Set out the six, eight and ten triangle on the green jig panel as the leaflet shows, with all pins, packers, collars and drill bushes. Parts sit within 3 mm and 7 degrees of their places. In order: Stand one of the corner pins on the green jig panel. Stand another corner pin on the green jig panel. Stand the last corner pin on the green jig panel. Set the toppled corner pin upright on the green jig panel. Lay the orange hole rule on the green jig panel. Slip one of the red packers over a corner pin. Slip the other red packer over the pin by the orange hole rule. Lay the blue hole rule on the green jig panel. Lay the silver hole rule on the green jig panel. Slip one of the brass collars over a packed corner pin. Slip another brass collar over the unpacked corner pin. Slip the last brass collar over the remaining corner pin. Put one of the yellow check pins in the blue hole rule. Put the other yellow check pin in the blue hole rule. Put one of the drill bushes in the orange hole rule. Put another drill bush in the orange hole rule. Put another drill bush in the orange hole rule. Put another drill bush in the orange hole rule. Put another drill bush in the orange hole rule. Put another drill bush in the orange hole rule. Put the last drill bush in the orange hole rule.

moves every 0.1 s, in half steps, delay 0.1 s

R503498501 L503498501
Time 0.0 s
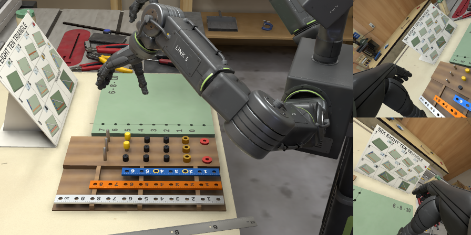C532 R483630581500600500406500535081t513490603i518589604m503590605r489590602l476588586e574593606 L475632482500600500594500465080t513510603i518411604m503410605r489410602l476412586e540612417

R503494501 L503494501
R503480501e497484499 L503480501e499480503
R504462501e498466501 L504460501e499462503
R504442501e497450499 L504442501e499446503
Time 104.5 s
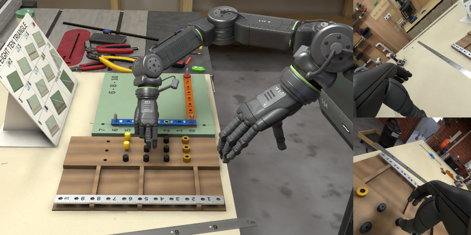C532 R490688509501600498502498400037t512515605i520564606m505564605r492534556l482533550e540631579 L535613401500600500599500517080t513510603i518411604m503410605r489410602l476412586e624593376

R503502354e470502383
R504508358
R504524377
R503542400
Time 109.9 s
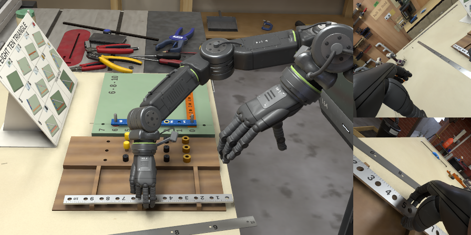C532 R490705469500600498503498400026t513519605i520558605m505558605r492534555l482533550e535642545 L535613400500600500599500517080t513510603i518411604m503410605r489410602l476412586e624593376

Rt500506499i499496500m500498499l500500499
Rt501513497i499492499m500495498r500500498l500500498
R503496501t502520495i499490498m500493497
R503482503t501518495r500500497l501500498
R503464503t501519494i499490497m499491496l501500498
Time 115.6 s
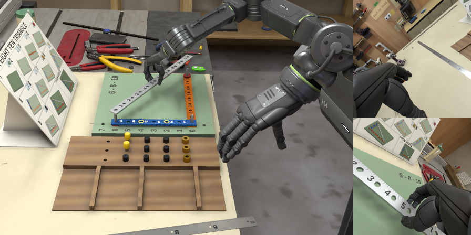C532 R489686593503600508418498558023t513521604i520556605m505557605r492535547l482535543e571624614 L535613401500600500599500517080t513510603i518411604m503410605r489410602l476412586e624593377

R502510499501502502500
R502516499
R502522499
R502520499
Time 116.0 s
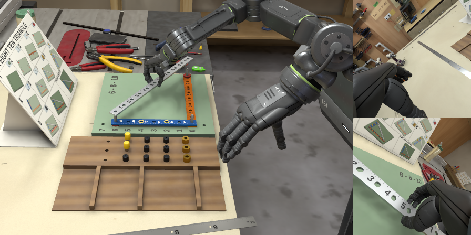C532 R489689593502600508419497558023t513521604i520556605m505557605r492535547l482535543e570624614 L535613401500600500599500517080t513510603i518411604m503410605r489410602l476412586e624593377

R502514499
hold
hold
hold
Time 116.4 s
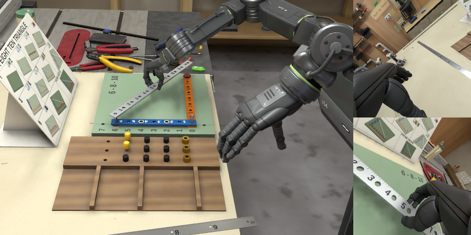C532 R488691593502600508419497558023t513521604i520556605m505557605r492535547l482535543e570625613 L534613401500600500599500517080t513510603i518411604m503410605r489410602l476412586e624593377

hold
Rt503519494m500492497r500501500
R504500499
R504504501
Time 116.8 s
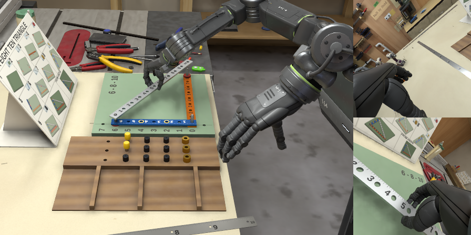C532 R488691593502600508419497558023t513521604i520556605m505557605r492536547l482535543e570625613 L535613401500600500599500517080t513510603i518411604m503410605r489410602l476412586e624593377

R504506501
R503508501499500503500
R503508501
R503510501
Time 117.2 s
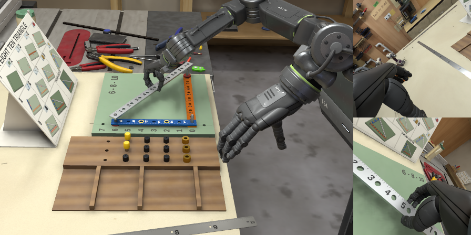C532 R489692593502600508419497558023t514521604i520556605m505557605r492536547l482535543e570625613 L535613401500600500599500517080t513510603i518411604m503410605r489410602l476412586e624593377

R502510499498500501500
R502510499
R502510499497500503500
R502510499497500503500
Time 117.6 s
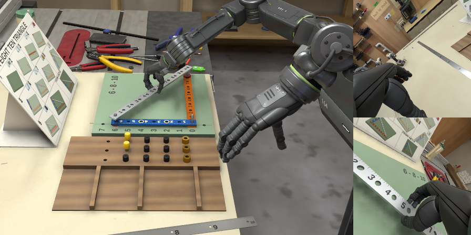C532 R489695593501600507419497558023t514521604i520556605m505557605r492536547l482535543e570626613 L535613401500600500599500517080t513510603i518411604m503410605r489410602l476412586e624593377

R504510501495500504500
R504510501
R504510501497500503500
R503510501497500503500
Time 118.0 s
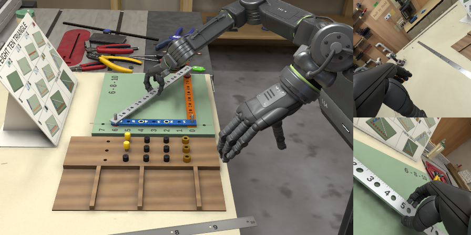C532 R489697593499600505419497558023t514521604i520556605m505557605r492536547l482535543e570627614 L535613401500600500599500517080t513510603i518411604m503410605r489410602l476412586e624593377

R503510501495500504500
R503510501495500504500t501518494
R504508501
hold
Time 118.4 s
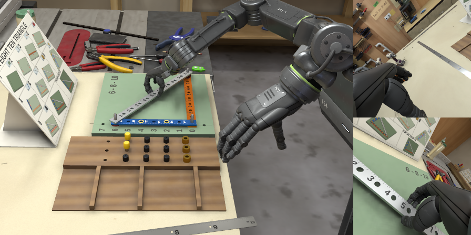C532 R489699593498600502419497558023t513521604i520556605m505557605r492536547l482535543e571628614 L534613401500600500599500517080t513510603i518411604m503410605r489410602l476412586e624593377

R502500499
hold
hold
hold
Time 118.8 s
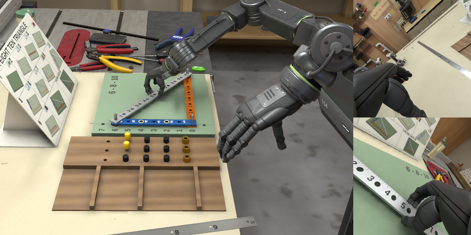C532 R489700593497600502419497558023t513521604i520556605m505557605r492536547l482535543e571628614 L535613401500600500599500517080t513510603i518411604m503410605r489410602l476412586e624593377

Rt501514497i499492498m500494498
Rt500505499i500497499m500498499
Rt500499500i500501500m500501500
Rt500499500i500502500
Rt500499500i500502500m500502500
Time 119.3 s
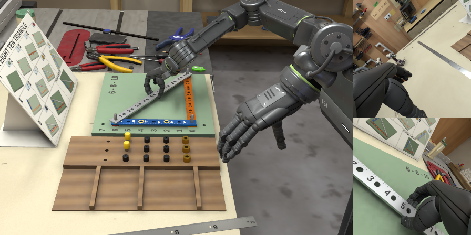C532 R489700593497600502419497558024t513520604i520557605m506557605r492536547l482535543e571628614 L535613401500600500599500517080t513510603i518411604m503410605r489410602l476412586e624593377

R504496499t500498500i500502500m500502500
R502480499t500495500i500505500m500506500r500499501l500499501
R502460499t500496500i500505500m500505500r500498503l500499503
R502446499r500498505
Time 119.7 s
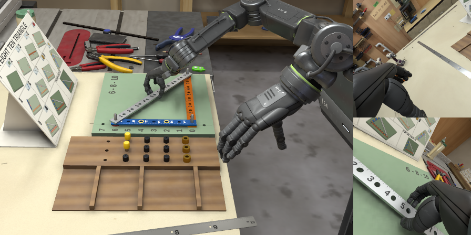C532 R489699593497600502419497558031t513517604i520560605m506561605r492536547l482535543e571628614 L535613401500600500599500517080t513510603i518411604m503410605r489410602l476412586e624593377

R502444499l501499505
R502460499
R503478501r500500502
hold
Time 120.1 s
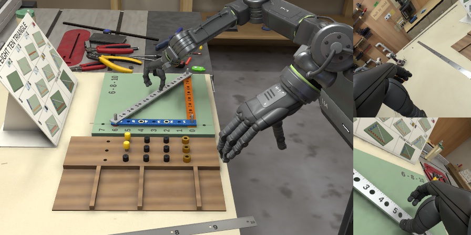C532 R489691593497600502419496558037t513515604i520564605m506564605r492534552l482533547e573626615 L535613401500600500599500517080t513510603i518411604m503410605r489410602l476412586e624593377

Rr500500502l500500501
R502498499
Rr500500502
Rt500499500i500501500
Rt499494501i498508501m499493497
Rt500485501i496516501m499479483
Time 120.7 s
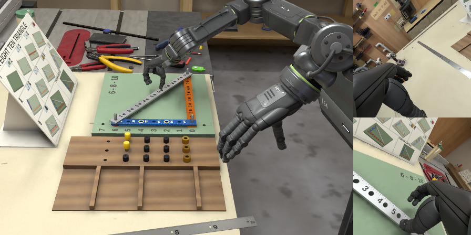C532 R489690593497600502419497558037t513514604i520564605m506564605r492534555l482533550e573626615 L535613401500600500599500517080t513510603i518411604m503410605r489410602l476412586e624593377

Rt500479499i496520499m499474466
Rt500481498i495517497m500483467
Ri498510498m500493478
Ri497504499m501499490
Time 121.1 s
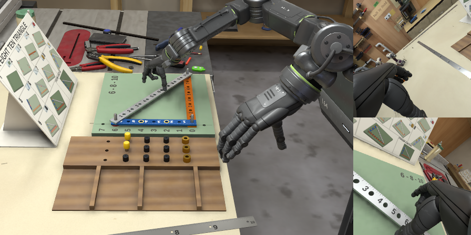C532 R489690593497600502419497558051t513498605i516582606m504540580r492534555l482533550e573626615 L535613401500600500599500517080t513510603i518411604m503410605r489410602l476412586e624593377

Rm501499494
hold
R506496492500498500500t500510501i499495501
R513490475500492500500t501515501i500490501
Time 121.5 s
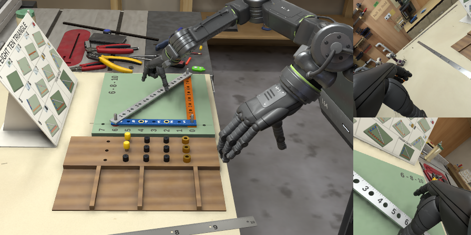C532 R489690593497600502419497558061t512489603i513589604m505537563r492534555l482533550e573626615 L535613401500600500599500517080t513510603i518411604m503410605r489410602l476412586e624593377

R522488453500484500500t500515501i500489501
R531490433500472500500t500512500i500488500
R535494421499464498500t500513500i500487500
R538498416499456498500t500506500i500488500
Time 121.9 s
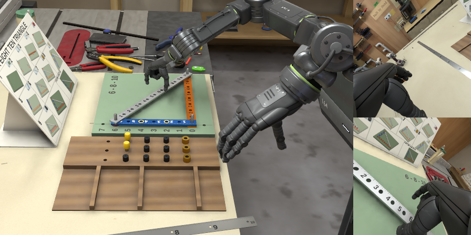C532 R491688587497600502415496552038t513506605i513576605m506537563r492534555l482533550e574626616 L535613401500600500599500517080t513510603i518411604m503410605r489410602l476412586e624593377

R537498414497454499500t500505500i500495500
R540498415497452499500i500495500
R539498414497452499500
R539498414499452498500t500499500i500499500
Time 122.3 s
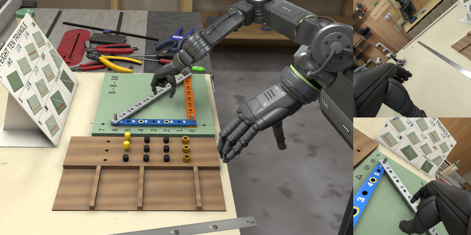C532 R497688573497600501404497529025t513513605i513565605m506537563r492534555l482533550e575627616 L535613401500600500599500517080t513510603i518411604m503410605r489410602l476412586e624593377

R539498414499452498500t500505499i500495499m500500499
R537500414499452498500t500502500i500499500m499500500e484492490
R537500414499452498500t500505500i500495500e482492491
R537498414499452498500t500500501i500501500e476488485
